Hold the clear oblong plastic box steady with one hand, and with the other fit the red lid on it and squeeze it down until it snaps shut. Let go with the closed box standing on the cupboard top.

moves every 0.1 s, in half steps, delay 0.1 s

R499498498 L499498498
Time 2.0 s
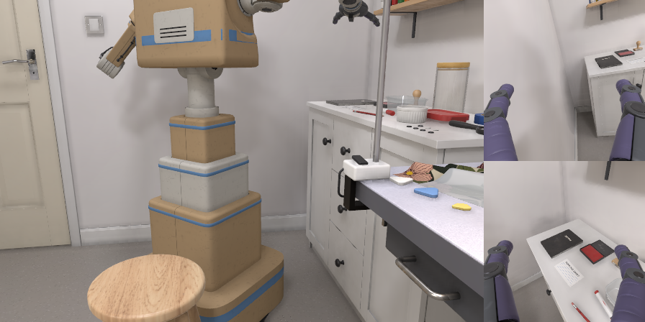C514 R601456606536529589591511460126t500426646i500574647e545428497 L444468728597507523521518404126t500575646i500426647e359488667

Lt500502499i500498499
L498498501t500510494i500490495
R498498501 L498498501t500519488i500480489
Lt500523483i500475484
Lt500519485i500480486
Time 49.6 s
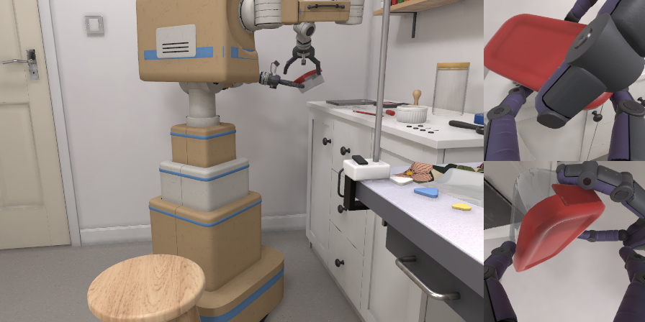C514 R567500679510575566402498518126t500431645i500578643e590448589 L565514680597520485485500401087t500557650i500453651e444511674

Rt500506501 Lt500520494i500464490
Lt500506498i500477491
Li500496498
Ri500499500 L498496499i500507503
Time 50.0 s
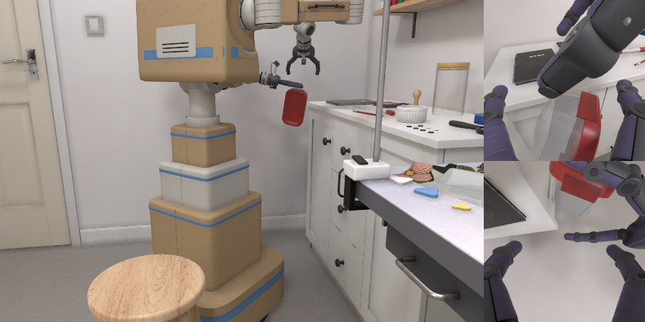C514 R567500679510575566402498518108t500438646i500563646e590447589 L564515680597521485484500401126t500575646i500419644e444511674

Li500510504
Li500507503
hold
hold
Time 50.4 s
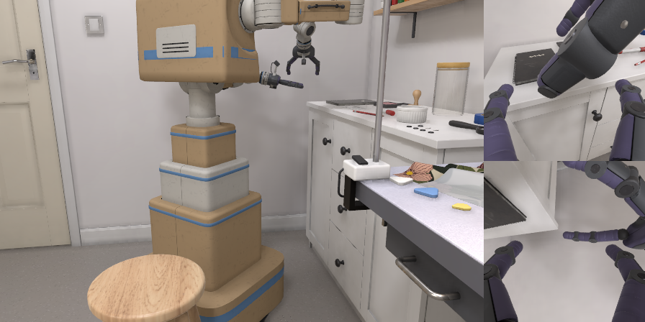C514 R567500679510575566402498518107t500438646i500562647e590447589 L565514680597521485484500401126t500574646i500426646e444511674

hold
hold
hold
hold
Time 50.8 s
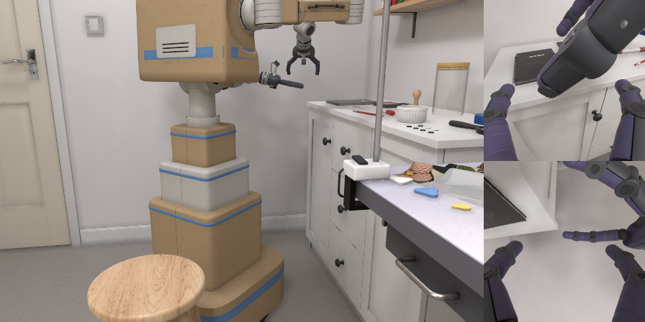C514 R567500679510575566402498518107t500438646i500562647e590447589 L565514680597521485484500401126t500573646i500427647e444511674

hold
hold
hold
hold
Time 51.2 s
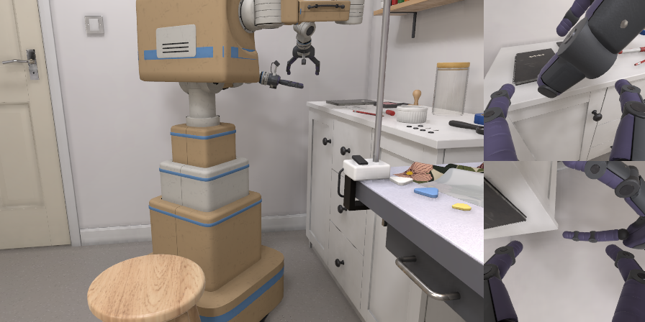C514 R567500679510575566402498518107t500438646i500562647e590447589 L565514680597521485484500401126t500573646i500427647e444511674

hold
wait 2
E509506
E533521
E567543
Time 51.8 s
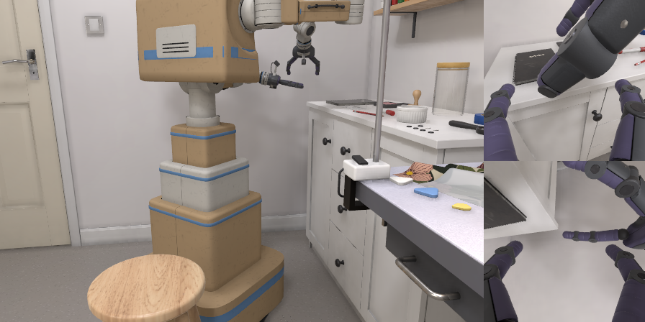C514 R567500679510575566402498518107t500438646i500562647e590447589 L565514680597521485484500401126t500573646i500427647e444511674

E601564
E627581
E639589
E636587
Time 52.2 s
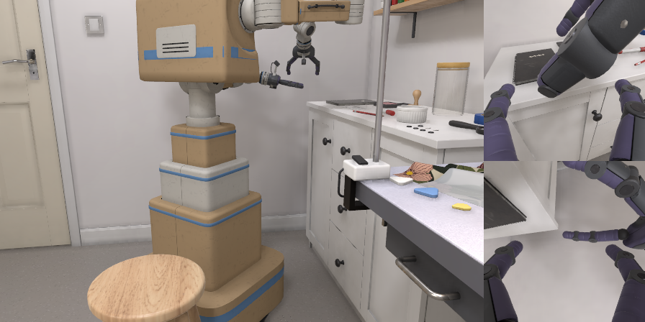C514 R567500679510575566402498518107t500438646i500562647e590447589 L565514680597521485484500401126t500573646i500427647e444511674

E618576
E587556
hold
hold
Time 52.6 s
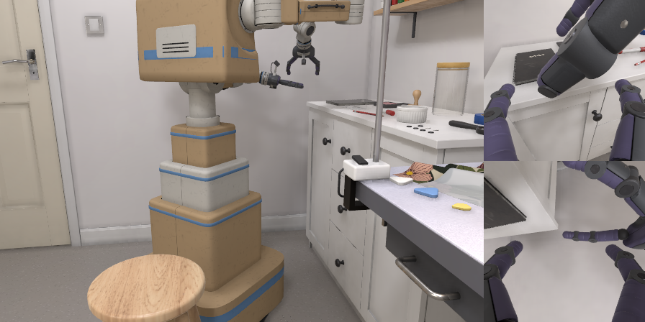C514 R567500679510575566402498518107t500438646i500562647e590447589 L565514680597521485484500401126t500573646i500427647e444511674

hold
hold
hold
hold
hold
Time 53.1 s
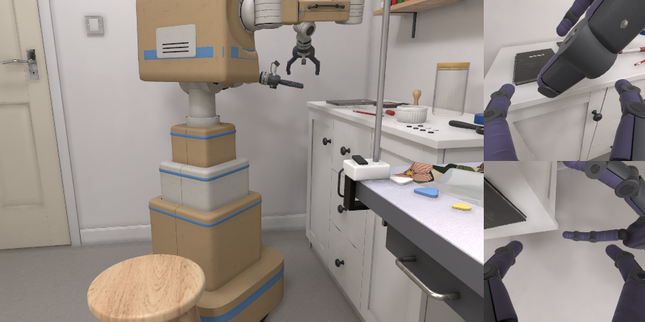C514 R567500679510575566402498518107t500438646i500562647e590447589 L565514680597521485484500401126t500573646i500427647e444511674

L486500502t500498500i500501500
L472502503t500494502i500510503
L447506506t500497500i500504500
L426510510t500494502i500510503
L400522517499496502500t500500498i500498498
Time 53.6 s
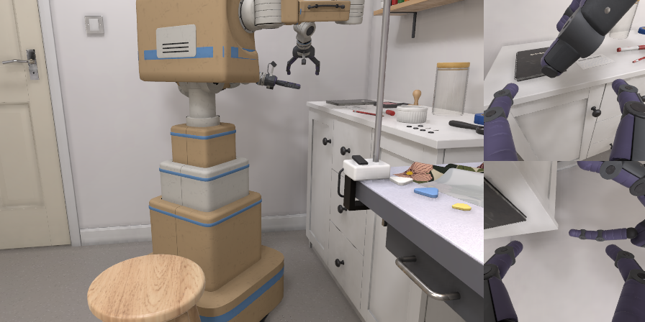C514 R567500679510575566402498518107t500438646i500562647e590447589 L561515681597521485485500401122t500570647i500432648e440514674

R496498499 L383534522496492505500t500496501i500507501
R494506495 L373546525494484508500t500503498i500495498
R490516490 L376556527493478512500
R488534480503502500500 L378564529490474515500t500503499
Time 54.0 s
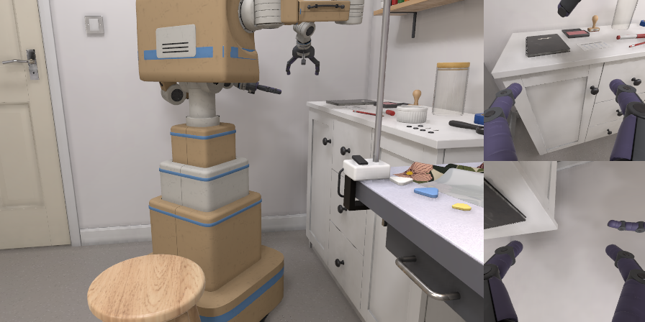C514 R567500679510575566402498518107t500438646i500562647e590448589 L540521685597523489489498401114t500567647i500436648e420520670

R484552472504504498500 L378568531489472517500i500498499
R477572464505504497500 L380568533489472517500
R472586458507504498500 L382568534491470518500
R470594451507504498500 L380568533491470518500
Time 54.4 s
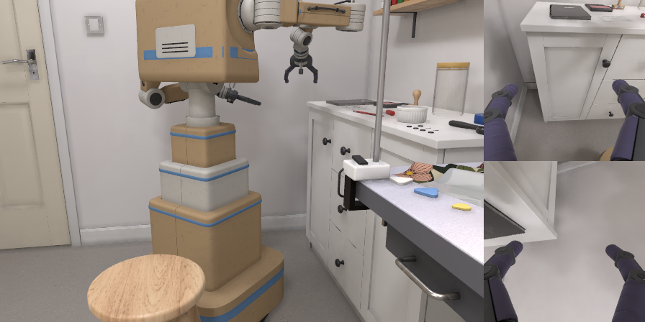C514 R564511674512573567402499520107t500438646i500562647e591455587 L512536692593535506510490401122t500570646i500431647e399522661

R470594448507504498500 L378568531491470518500
R471588444507504498500e493582431 L379570534491470518500
R470584438508504499500e483590402 L382570534491470518500
R474570433508504499500e469596384 L390562530492472517500
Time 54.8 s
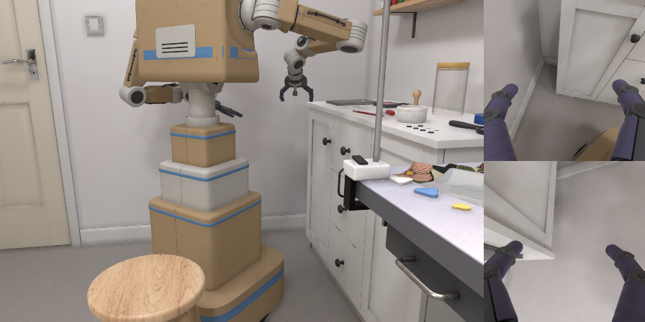C514 R558530664515570570403499522107t500438646i500562647e590472577 L488551700585548522532487406122t500570646i500431647e382518652

R481562431510504497500e451598382 L396560528492472517500
R483554425510504497500e436592388 L395560529492472517500
R487550416509506495500 L391564531489472517500
R489548407511506493500 L383568532491470518500
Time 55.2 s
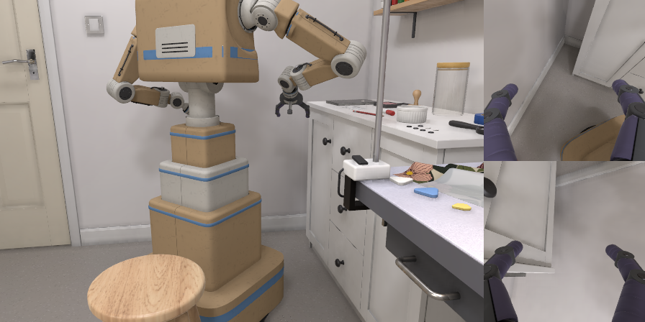C514 R552545650517567572403498525107t500438646i500562647e581490555 L466564707574558534551486415122t500570646i500431647e373513645

R487544403511508493500 L382568534491470518500
R488536409512508494500 L382568534491470518500
R490530426509506495500 L386566532491470518500
R491522444 L383568532489470520500
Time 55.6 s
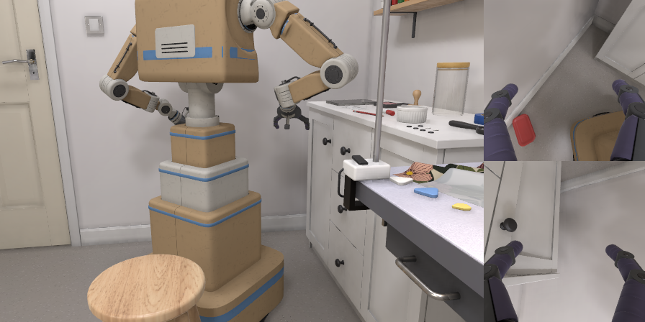C514 R549554631522563574404499529107t500438646i500562647e571497539 L441578714558569543568487428122t500570646i500431647e368510642

R493514464504502498500 L383568532489470520500e494496513
R496506479 L384566533489470520500
L390562533491472518500
L401556529492474517500
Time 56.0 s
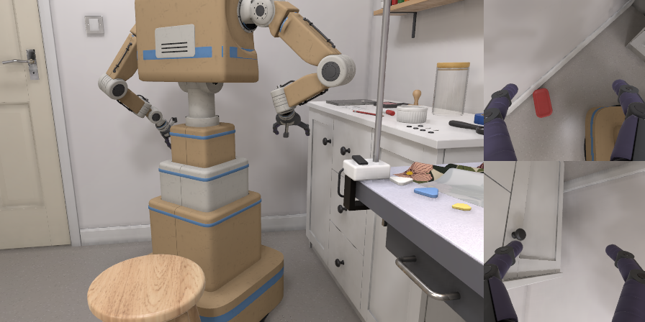C514 R548558622524561576405500530107t500438646i500562647e568496533 L420591720542578548581492442122t500570646i500431647e367509644

L421544522494480513500
L444530517495486509500
L459522513497490508500
L475514506498492506500
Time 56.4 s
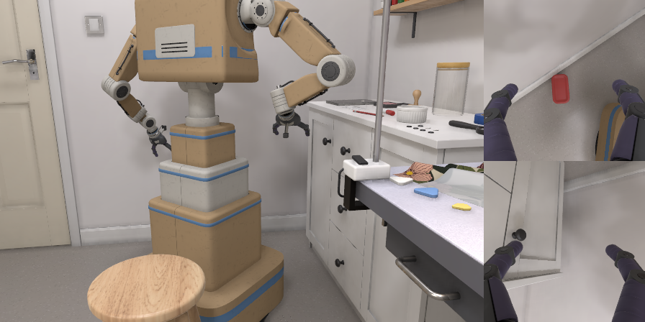C514 R548558622524561576405500530107t500438646i500562647e567496533 L400603726525584549590498457122t500570646i500431647e369511649

hold
hold
hold
hold
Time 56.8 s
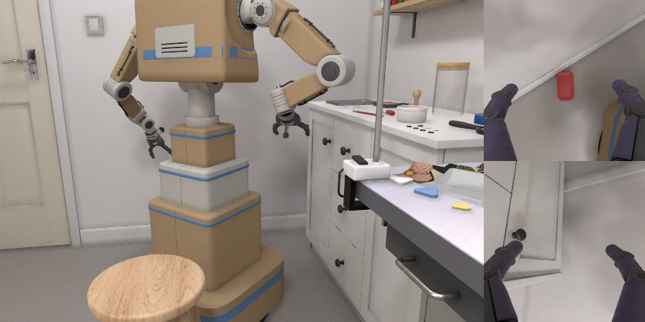C514 R548558622524560576405500530107t500438646i500562647e567496533 L396605727521585549592500461122t500570646i500431647e370511650

hold
hold
R503500500 L498496499
hold
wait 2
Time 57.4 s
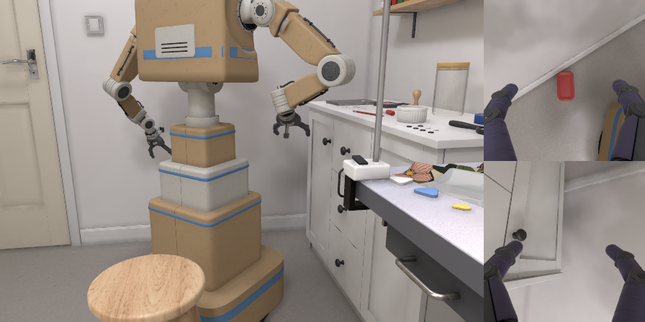C514 R548558622524560576405500530107t500438646i500562647e568496533 L396605727521585549592500461122t500570646i500431647e369511650

hold
R498502499 L500500500
R498508499e495512496 L500508500e501512498
R498516499e493522492 L501516498e505524494
R498522499e495528491 L500522497e506530492
R500528497e493532492 L498526499e507534495
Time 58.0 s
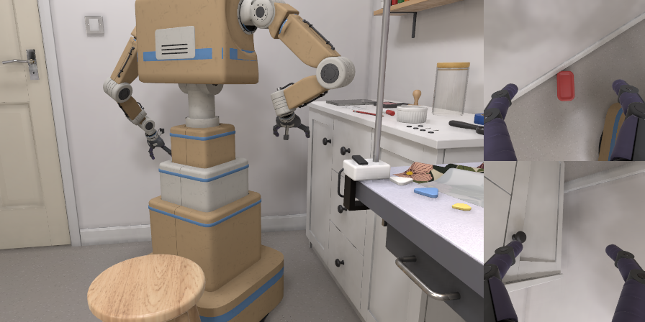C514 R548560622524560576405500530107t500438646i500562647e567499533 L397607727521585549592500461122t500570646i500431647e370514649

R501534498e493538492 L498534499e508542496
R501542498e493544492 L498542499e508548496
R498546499e494546495 L501546498e511550499
R498552499e491548495 L500552500e513550503
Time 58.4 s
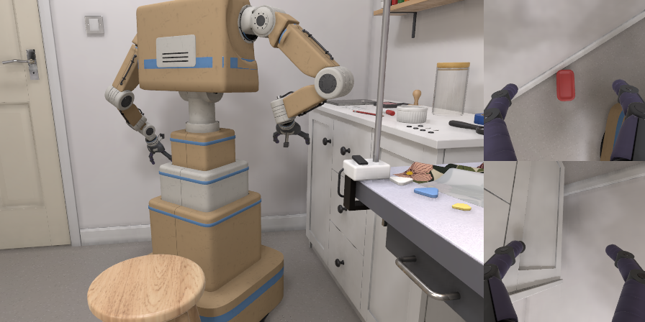C514 R548566622524561576405500530107t500438646i500562647e566506531 L396613727521585549592500461122t500570646i500431647e372522648

R500550500e492548497 L500550500e512548501
R498546499e495546496 L498546499e508546499
R498540499e495544496 L500540497499500502500e507544498
R498540499e497542498 L498540499e506544499
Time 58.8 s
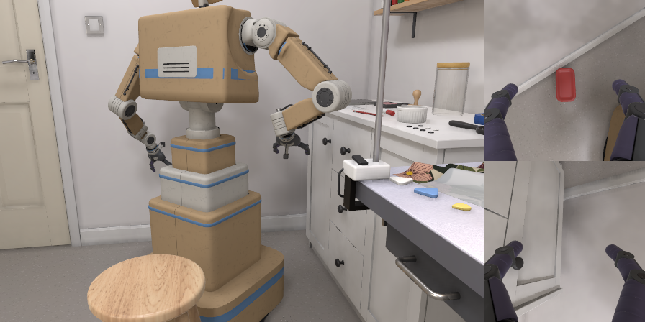C514 R548577622524560576405500530107t500438646i500562647e564516530 L396624727521585549592500461122t500570646i500431647e374532648

R500538500e497542498 L500538500500500500500e504542498
R501538498e497542498 L500538500e504542498
R500538497e498544496 L500538500e502544497
R498544499e497546498 L498544499e506546499
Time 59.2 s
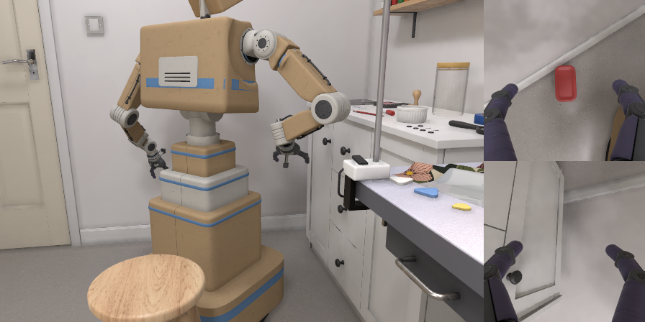C514 R548586622524561576405500530107t500438646i500562647e564524530 L396633727521585548592500461122t500570646i500431647e375541648

R498544499e497546498 L500544497e506546499
R498540499e497544498 L500540497e504544498
R500542497e497544498 L498540499e503544500
R500544500e497546498 L498544499e504546501
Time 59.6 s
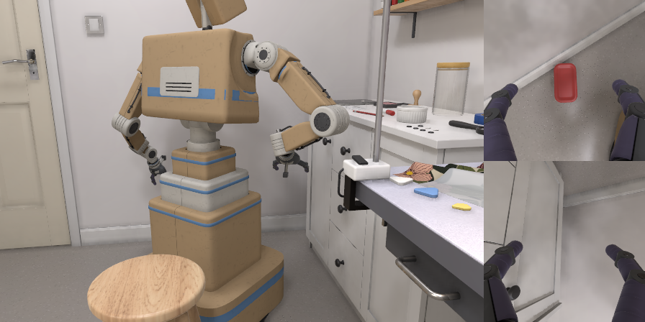C514 R548596622524560576405500530107t500438646i500562647e563534529 L396643727521585548592500461122t500570646i500431647e376550648

R500542500e497544498 L500542500e504544501
R498538499e497542498 L500538500e503542500
R500542497e497544498 L498542499e504544501
R498542499e497544498 L498542499e506544499
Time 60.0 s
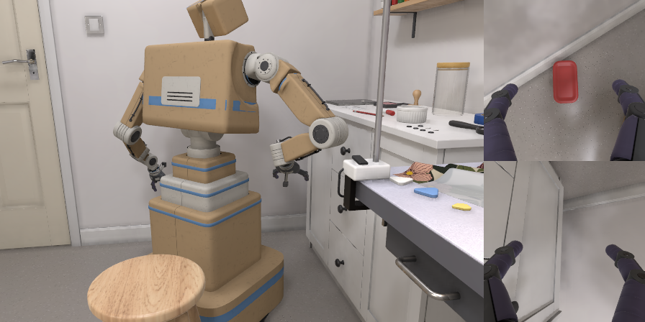C514 R548605622524561576405500530107t500438646i500562647e563543529 L396652726521585548592500461122t500570646i500431647e377559648

R498542499e498544499 L498542499e506544499
R500540500e498542499 L501540498e504542498
R501542498e497542498 L501542498e504544501
R498542499e497542498 L500540500e504544501
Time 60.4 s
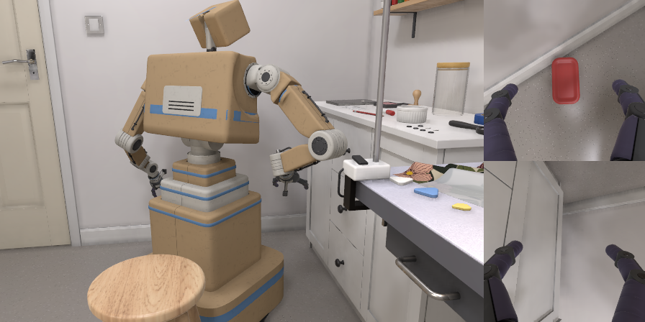C514 R548614622524561576405500530107t500438646i500562647e562552528 L396661726521585548592500461122t500570646i500431647e377568648

R498540499e498542499 L498540499e504542501
R498538499e498542499 L498538499e504542501
R500540500e497540498 L500540500e504542501
R498542499e497542498 L500540500e504544501
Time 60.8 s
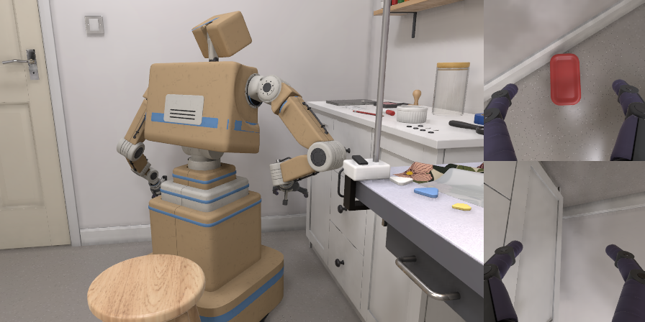C514 R548623622524560576405500530107t500438646i500562647e562560528 L396670726521585548592500461122t500570646i500431647e378576648

R498540499e497542498 L498540499e504542501
R500540500e498542499 L498540499e504542501
R500540500e498542499 L500542500e506542502
R500540500e498540499 L500540500500500500500e506542502
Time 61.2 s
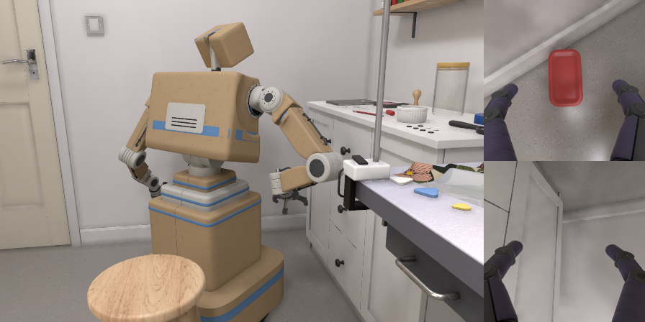C514 R548632622524561576405500530107t500438646i500562647e561569528 L396679726521585548592500461122t500570646i500431647e379585648

R498540499e497540498 L500540500e506542502
R498540499e496540499 L501540498e504542501
R501540498e497540498 L501540498e506542499
R501542498e497542498 L500542500e507544501
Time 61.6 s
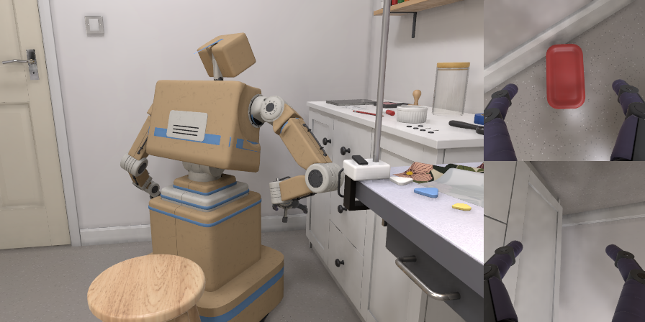C514 R548641622524561576405500530107t500438646i500562647e560577528 L396688726521585548592500461122t500570646i500431647e380594648

R500540500e496542499 L499540502e506544502
R500542500e496542499 L500540500e506542502
R500540500e494540498 L500540500e507542501
R498536499e494538498 L502536501e506542499
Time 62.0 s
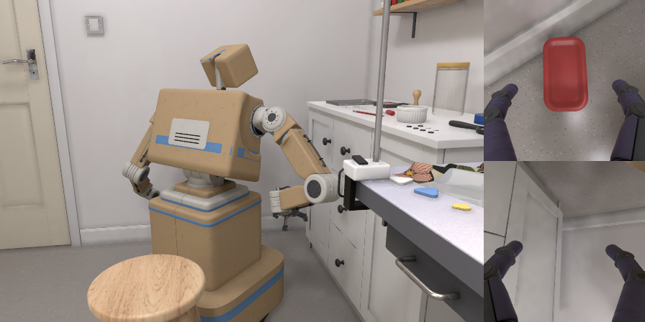C514 R548650622524561576405500530107t500438646i500562647e560586527 L396697726521585548592500461122t500570646i500431647e382603648

R500528500e495536496 L502530501e504540498
R502522501e495530496 L502522501e502532497
R502516501e495520496 L502516501e504524498
R500510500e492512497 L502508501501500498500e506514499
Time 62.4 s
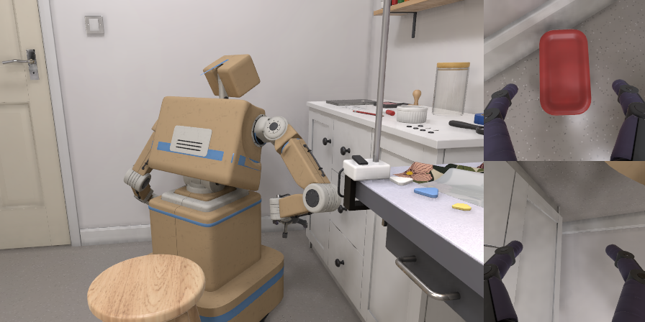C514 R548657622524561576405500530107t500438646i500562647e559593526 L396703727521585548592500461122t500570646i500431647e383611648

hold
L499500502
hold
hold
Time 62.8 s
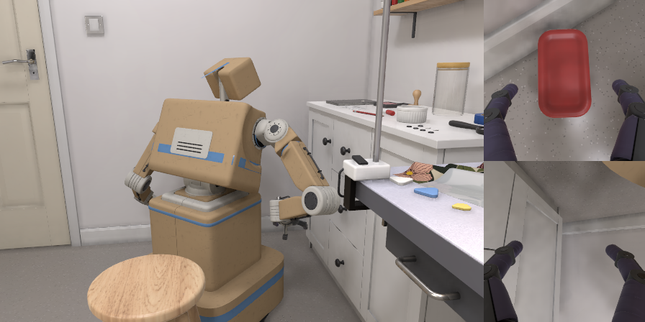C514 R548658622524560576405500530107t500438646i500562647e558594526 L397705727521585548592499461122t500570646i500431647e383612648

hold
L500508503t500494500i500505500
L504518508
L508536516502500501500i500505500
